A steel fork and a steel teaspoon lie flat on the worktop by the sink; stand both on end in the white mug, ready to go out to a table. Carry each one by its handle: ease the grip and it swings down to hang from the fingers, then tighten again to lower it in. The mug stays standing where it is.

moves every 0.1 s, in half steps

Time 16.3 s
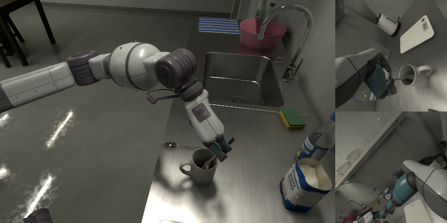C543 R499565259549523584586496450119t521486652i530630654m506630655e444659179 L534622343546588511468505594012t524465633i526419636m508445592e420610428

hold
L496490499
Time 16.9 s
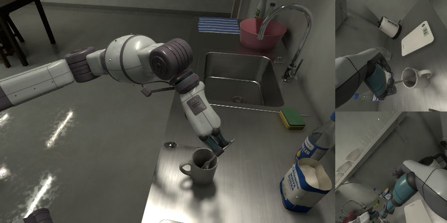C543 R499565259549523584587496450119t521486652i530630654m506630655e444659179 L530613342545589510469505595012t524465633i526419636m508445593e419606428

L459418501498514517500e503448489
L461426515496518524500e508456483
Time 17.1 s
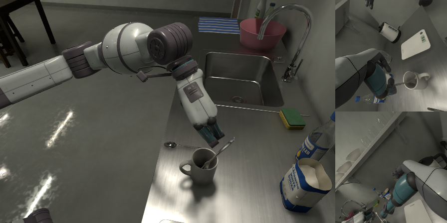C543 R498565259549523584586496450119t521486652i530630654m506630655e444659178 L526607342541591508472504596012t524465633i526419636m508445593e419601428

L473452530495522528500e513472478
L491492550494524531500
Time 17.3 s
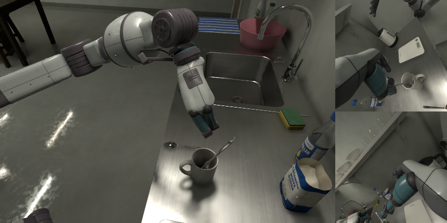C543 R498565259549523584586496450119t521486652i530630654m506630655e444659178 L522600345531595503481503598012t524465633i526419636m508445593e420598426

L507530562491524529500
L519564568493524527500
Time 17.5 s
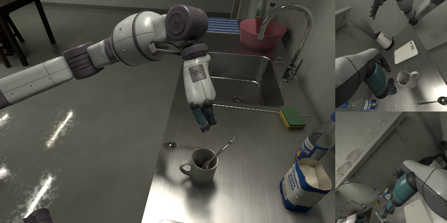C543 R498565259549523584586496450119t521486652i530630654m506630655e444659179 L523605352522598497489505599012t524465633i526419636m508445593e422600424

L524580566492520523500
L524590558493518521500e520536474
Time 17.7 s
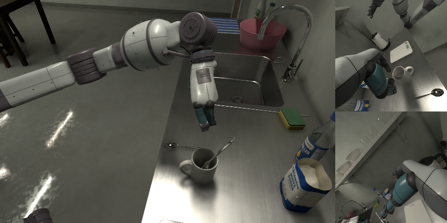C543 R499565259549524584586496450119t521486652i530630654m506630655e444659178 L525613358514599493495508600012t524465633i526419636m508445593e424604421

L523596552495516518500e521534471
L518592543496516516500e517522472
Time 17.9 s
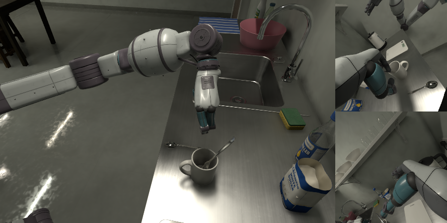C543 R498565259549524584586496450119t521486652i530630654m506630655e444659178 L527622363508599490501510600012t524465633i526419636m508445593e426608419

L513586532495514514500e513510478
L508568523497510511500e510496483
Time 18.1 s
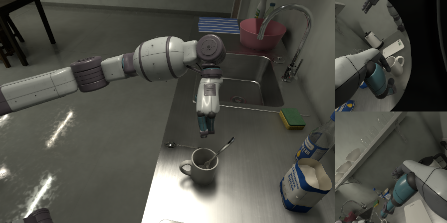C543 R499565259549524584586497450119t521486652i530630654m506630655e444659178 L528629365504599488504511599012t524465633i526419636m508445593e427609417

L504550514496508509500e505492486
L500530508e506494492
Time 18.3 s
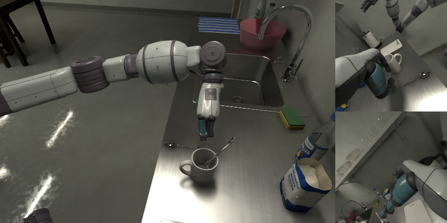C543 R499565259549524584586496450119t521486652i530630654m506630655e444659178 L528636367499599486507514599012t524465633i526419636m508445593e428608415

L499516504e504496499
hold
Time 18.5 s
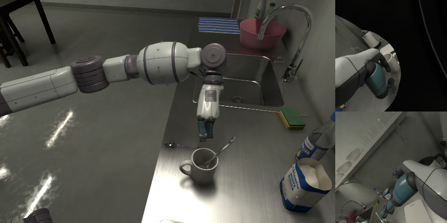C543 R499565259549524584586496450119t521486652i530630654m506630655e444659179 L528637367499599487507513599012t524465633i526419636m508445593e428608415

L500500500
hold
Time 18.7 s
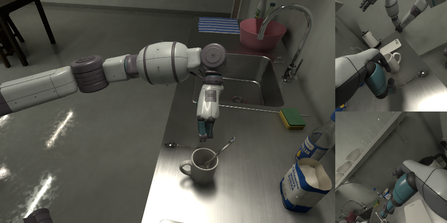C543 R498565259549523584586496450119t521486652i530630654m506630655e444659179 L528637367499599487507513599012t524465633i526419636m508445593e428608415

hold
L486522504500502500500
